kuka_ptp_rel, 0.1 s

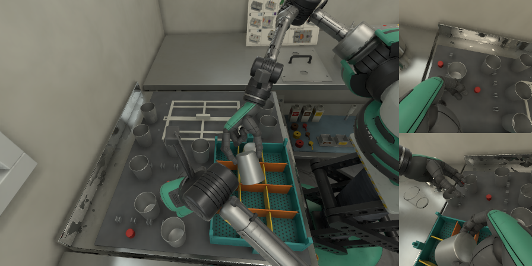R joints 132 35 -111 113 101 -37 94, 471 82 182, -29 68 -67, 94 9 -33, 44, tips 15 16 124, 24 75 126, 6 75 125, -10 43 56, -22 41 51. L joints 95 50 -66 89 88 -75 78, 617 150 174, -13 -70 -70, -84 -30 46, 75, tips 15 -1 124, 24 -91 125, 6 -92 125, -10 -40 66, -22 -39 60. Torso joints 177. Base. Camera 533 398 624, 11 -66 -74, -99 -9 -7

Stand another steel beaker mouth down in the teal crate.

R: PTP_REL {A1 1.35, A2 -4.03, A3 0.69, A4 -0.28, A5 -1.58, A6 -2.15, A7 -0.48}
R: GRIP(29.2)
L: PTP_REL {A1 1.07, A2 -0.27, A3 -1.18, A4 -0.01, A5 -3.32, A6 -1.28, A7 -2.17}
L: GRIP(75.2)
